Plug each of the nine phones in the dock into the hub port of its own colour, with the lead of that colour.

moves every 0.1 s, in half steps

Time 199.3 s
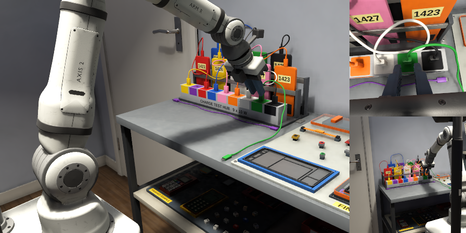C519 R558569489543584535563500422020e462485422

R466452465486500519500
R469470457479500524500
R472490454476500529500
R474504451473500533500
R474510451475502534500
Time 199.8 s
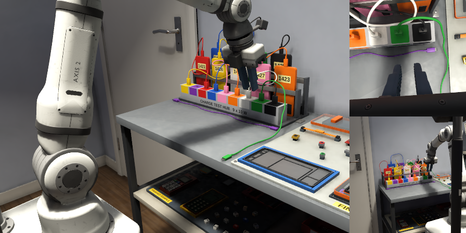C519 R550565477521596518563500422020e461484420

R477512451476502532500
R477512451475500531500
R477514451473500533500
R476514452473500533500
R476512452476502532500
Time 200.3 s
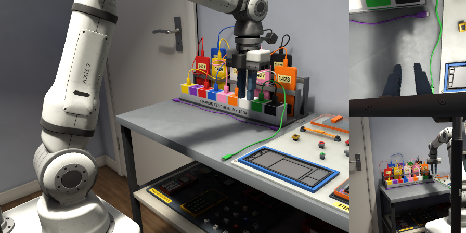C519 R544568465493600496562501422020e468487423

R476514452476502532500
R476518452475500531500
R477522453475500531500
R476522455473500533500
R476524455473500533500
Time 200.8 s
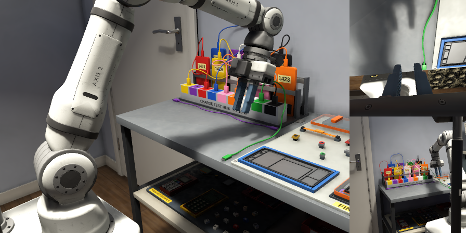C519 R539573454469592477561501421020e478491427

R475524457476500532500
R475524454476502532500
R476524455475502531500
R478526459475500531500
R483528465476500529500
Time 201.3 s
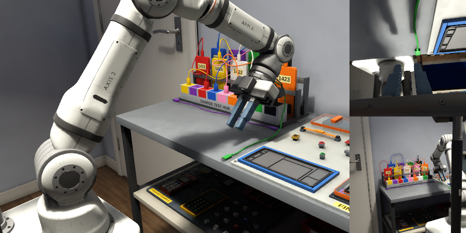C519 R532580442444571457561501420020e488498430

R494532478480500527500
R500534493484500521500
R504526501490500513500
R503516502494500505500
R502506501498500503500
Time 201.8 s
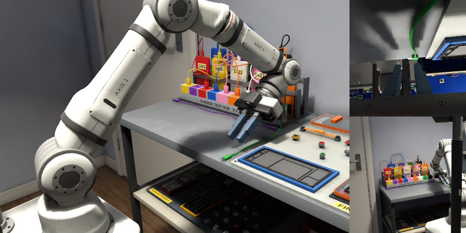C519 R532586440435558451560500420020e498506434

hold
R500500500500500500500
hold
R498500499500500500496
R494502491500498500500
R490504483
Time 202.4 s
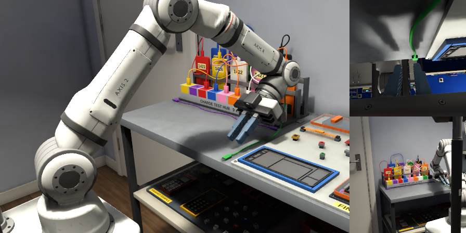C519 R532587439435557450561500421016e498506434

R481506471500496500500
R477508463500494500500
R477512463500494500500
R481516471500496500500
R486518482
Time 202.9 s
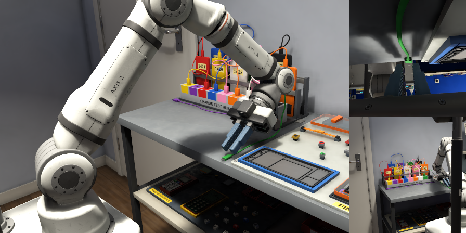C519 R527590431437557448564500423016e495503431

R491516488
R496512495
R498508499
hold
hold
R500500500500500500484
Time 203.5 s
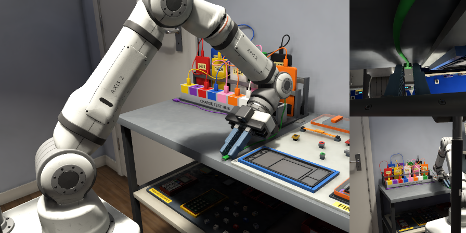C519 R526592430437557448564500423016e495503431

hold
hold
hold
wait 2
R500492500501500498500
R500482503504500495500
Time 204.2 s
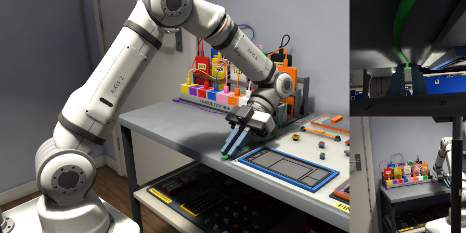C519 R526592430437557448564500423011e495502431

R502464517507500490500
R505450534512500487500
R507436550517500480500
R512430561521500476500
R512428568522500474500
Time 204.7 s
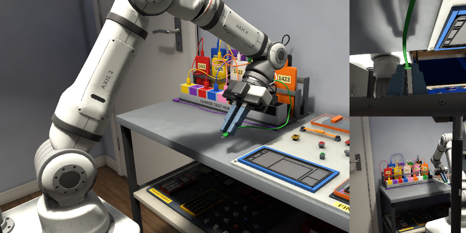C519 R527579440446571455564500423011e485495429

R512428571523500472500
R512430571523500472500
R515430571523502472500
R518436573522502474500
R523440577522500474500
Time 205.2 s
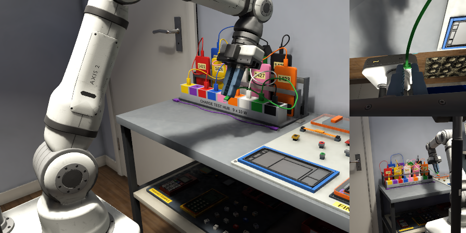C519 R531561458466590471564500423011e474490428

R524444578522500474500
R526446579523500472500
R528446580523500472500
R528446580523500472500
R529448579523500472500
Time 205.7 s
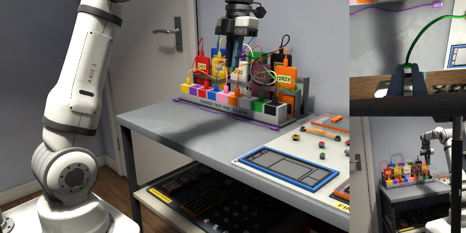C519 R538546479488599490564499423011e470489429

R529448579523500472500
R530448580523500472500
R530452580523500472500
R535464581523500472500
R544476582525500473500
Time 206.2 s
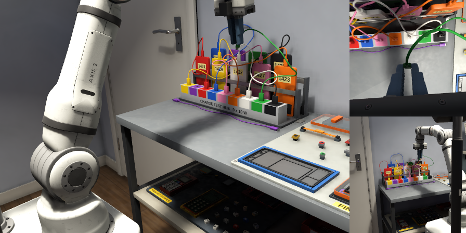C519 R544535497510599508564499423011e469489433

R554490582525500473500
R556496582523500472500
R555500581523500472500
R554502578523500472500
R549514564521500476500
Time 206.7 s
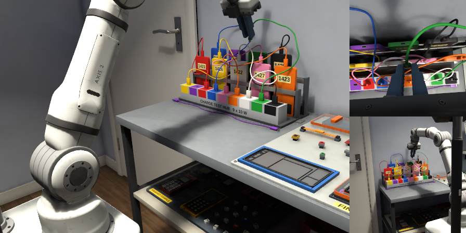C519 R559533520535589529564500423011e472493439

R542526551516500479500
R529532531511500486500
R518530516507500490500
R506520505
R503510500
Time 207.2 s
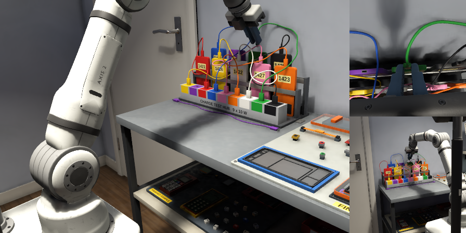C519 R566539527545582536563500423011e473494441

R500502500
hold
hold
hold
R501506498
R501512498
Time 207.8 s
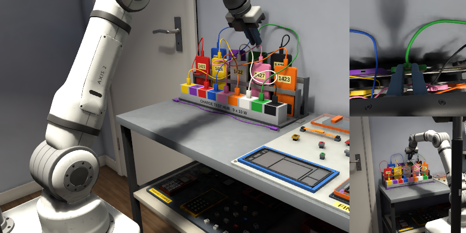C519 R566540527545582536563500423011e474494441

R501514498
R501510498
R500508500
R500510500
R500512500
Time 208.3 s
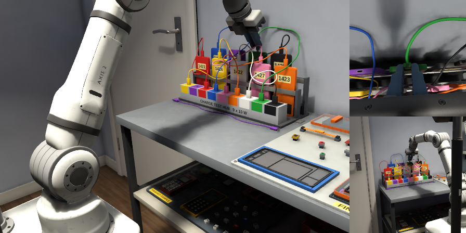C519 R566542527545582536563500423011e474494441

R500516500
R500522500
R502528501
R502532501
R502536501
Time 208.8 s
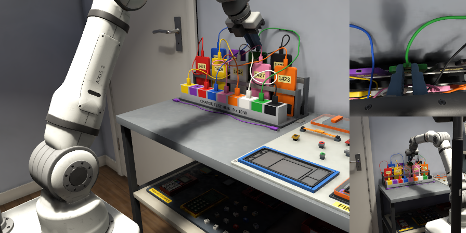C519 R566544527546580538563500423011e473493440

R503536502
R502528501
R502516501
R500506500
R500500500
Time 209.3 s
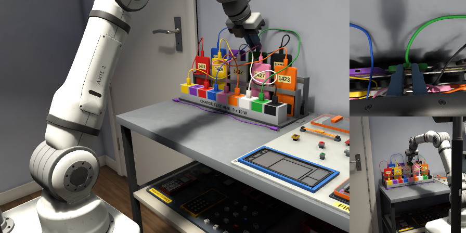C519 R566544527545581537563500423011e473494441

R500498500
hold
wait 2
R500498500500500500517
hold
hold
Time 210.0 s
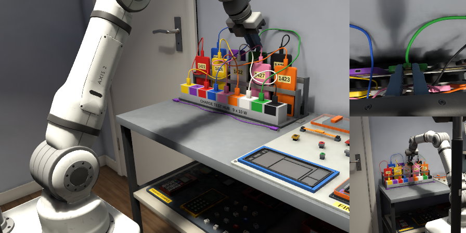C519 R566544527545582536563500423018e474494441

hold
hold
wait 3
R494490495502500501488
R487476490502502501500
R476456479500506503500
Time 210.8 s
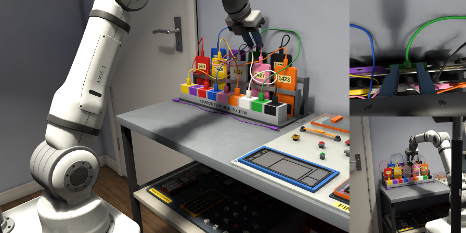C519 R565542526544582537563500422023e473493440

R467448471499510504500
R459452457500518507500
R455468447502526511500
R451488439502532514500
R451502431501536516500
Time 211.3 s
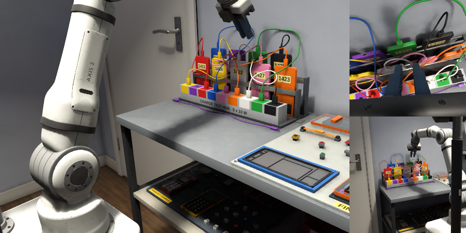C519 R555532515544585530548506412016e464487432

R452512430500536517500
R457516431501536516500
R467526433501536516500
R481538436501536516500
R495552439501536518500
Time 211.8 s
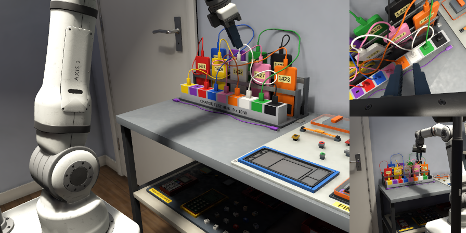C519 R546537499540590519520511403016e456483423

R504560441501536518500
R509562442501536516500
R510564443501538516500
R509564442501538516500
R510564443501536516500
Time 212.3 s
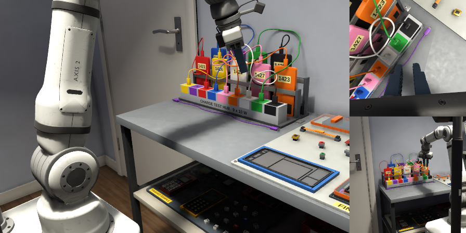C519 R547554483529595508483513402016e458484422

R515562444501536516500
R523562449501536516500
R535560459501536516500
R548560466501536516500
R555558469502536517500
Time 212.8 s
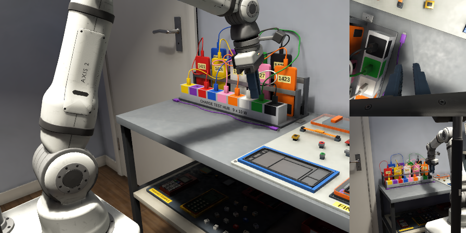C519 R555570471517599501451510413016e468487424

R559558471502536517500
R556556475501534516500
R550556480499534514500
R537550490500530513500
R524544498501524508500
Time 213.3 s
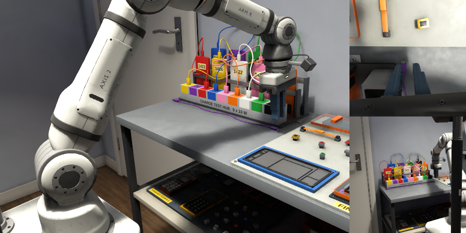C519 R567583466504600499428502430016e486496428

R513528502501514506500
R504514501500506503500
R502504501
hold
hold
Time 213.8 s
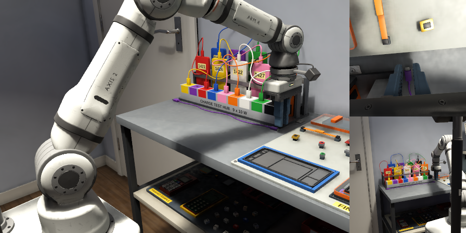C519 R570588466500600500422500437016e490499429

R499508502
R500516503500498500500
R500526503
R500526503500498500500
R499520502
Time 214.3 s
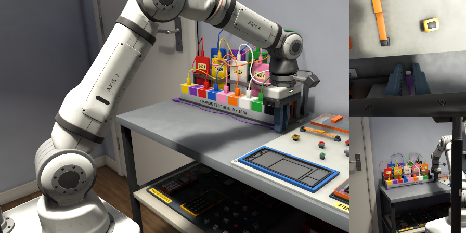C519 R570593467500600500423500436016e491500430

R500510500
R500504500
hold
R500504500500500500484
hold
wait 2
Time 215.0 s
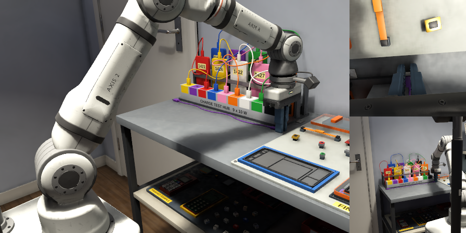C519 R570594467501600500423501436008e491500430

hold
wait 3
R495502496
R490500490
R477498481500504500500
R466494472500508500500
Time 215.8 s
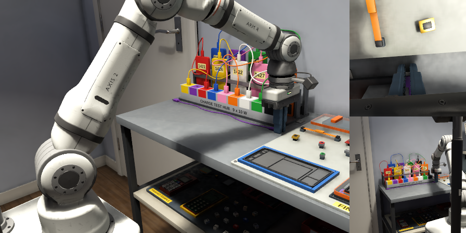C519 R568594465500600500423500437007e490498429

R451494461500512500500
R442494454500518500500
R432498447499522502500
R431498446499524502500
R431498446500524500500
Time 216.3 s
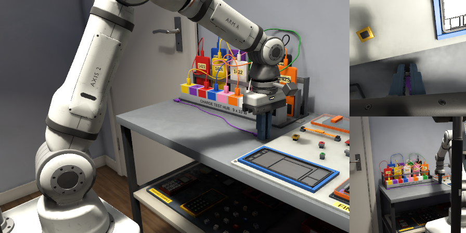C519 R553593453500600500414500450007e477490422

R431496446500524500500
R431498446500524500500
R432500447499524502500
R435500449499522502500
R442500454499516502500
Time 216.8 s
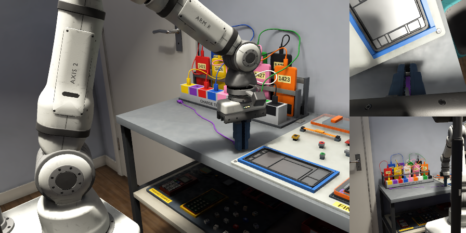C519 R535593440500600500405500469007e462484414

R456504465500510500500
R469506477500506500500
R484504488
R492502494
hold
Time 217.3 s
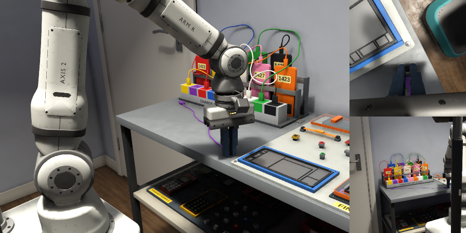C519 R528594434500600500404500474007e455482411

hold
hold
hold
R500500500500500500517
hold
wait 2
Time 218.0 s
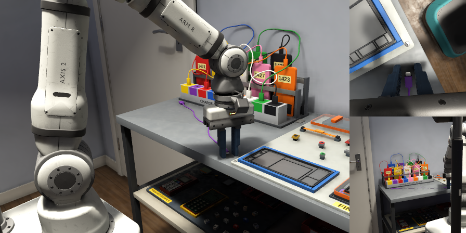C519 R528594434500600500404500474024e455482411

hold
hold
R500490503
R498480509502500501500
R492474531506500502500
R485474556513500502500
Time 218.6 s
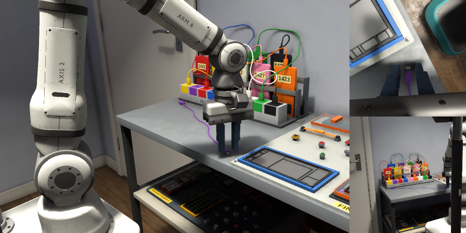C519 R528591437500600502403500474024e454482411

R480476580519500504500
R478480593525500506500
R478482601527500507500
R476484602527502507500
R475484604525502506500
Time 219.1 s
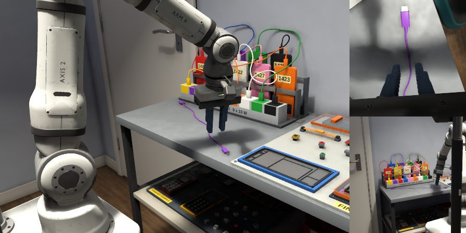C519 R522585460495598521403501474024e453482413

R475484604525502506500
R475482604527500507500
R476484602527500507500
R476486602527500507500
R475488604527502507500
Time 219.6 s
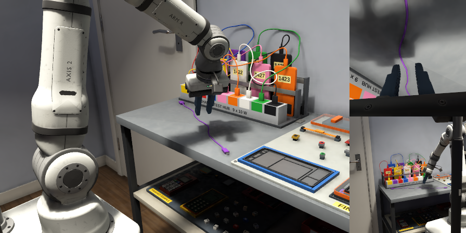C519 R516581486490590542403501475024e455482417

R474494605527502507500
R472498604526502505500
R472500604526500505500
R471500603527500507500
R472502604527502507500
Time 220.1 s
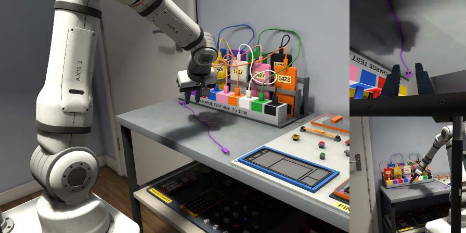C519 R509580512485578561403501475024e459484425

R474502603527502507500
R476504597526502505500
R480510587525500506500
R489520564524502505500
R500530540519502504500
